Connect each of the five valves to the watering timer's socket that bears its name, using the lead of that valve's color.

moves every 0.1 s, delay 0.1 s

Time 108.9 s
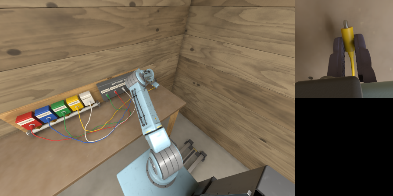C544 R521658455534590528563500422013e486582368

R479488488500474500500
R479491487500473500500
R478492487499472500500
R478493487499473500500
R477493487500473501500
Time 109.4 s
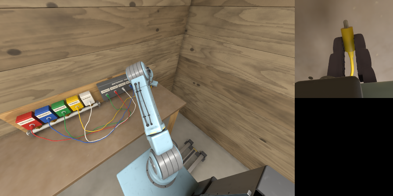C544 R510652449517590540592500462013e491563360

R477492486500473501500
R478492486500473500500
R477493486499473500500
R478492486499473500500
R478492486500473500500
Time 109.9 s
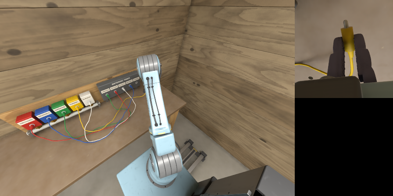C544 R498648441495590543599500512013e505553354

R477493487500473501500
R477494488500475500500
R475496492500481500500
R473498496499488500500
R479501502499494500500
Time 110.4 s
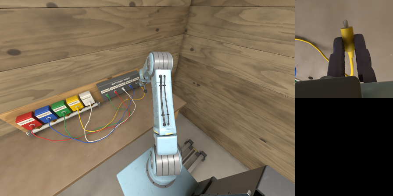C544 R485644435477590537584499555013e515550353

R488502505
R496502504500500501500
hold
hold
hold
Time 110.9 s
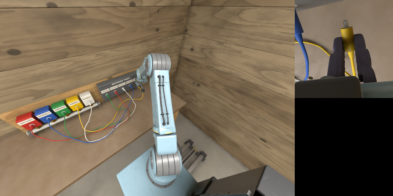C544 R479645436474590535580500559013e513552355

R500497506
R501495512
R500495515500500499500
R499496515
R496497512
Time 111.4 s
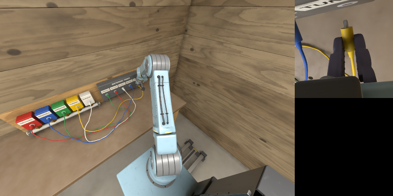C544 R479643440475590535580500559013e513554357

R495499509
R495500507
R495500507
R494500509
R493500510
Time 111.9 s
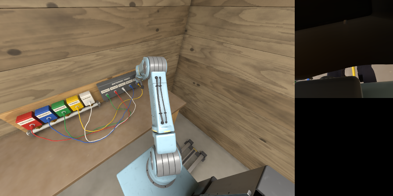C544 R477642445475591534581500559013e511557359

hold
hold
R498500503
R501500499
R501500498
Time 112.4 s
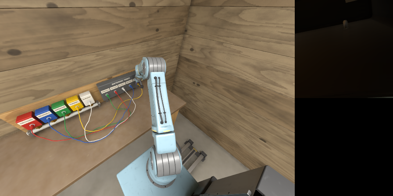C544 R476642446475591534581500559013e510557360

hold
R501499498
hold
R501499498500500500514
R500499498
R499499500
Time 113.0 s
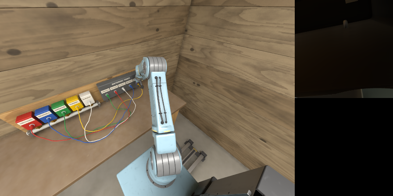C544 R477642445475590535580500559015e511557359

hold
hold
hold
R502494497
R504488493
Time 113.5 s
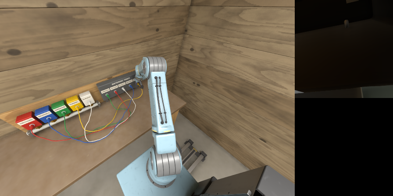C544 R476642445475590535580499559028e510557359

R509479486
R513472481500500500527
R519465474
R523462469499500500528
R525464468
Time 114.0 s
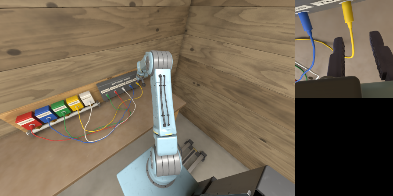C544 R482629437475590535581499559038e515546349

R522469472
R517477479
R510486487
R504494494500499500500
hold
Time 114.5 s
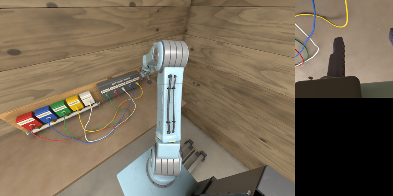C544 R492615424475590535581500559057e521534334

hold
hold
hold
hold
hold
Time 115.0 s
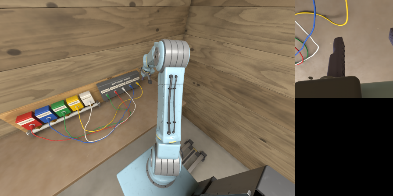C544 R493614423475590535580500560057e521534333

hold
hold
hold
hold
hold
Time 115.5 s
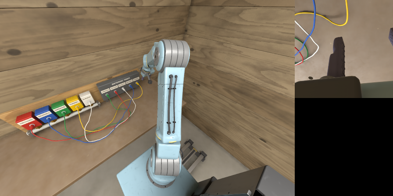C544 R493614423475590535580500560057e521534333

done
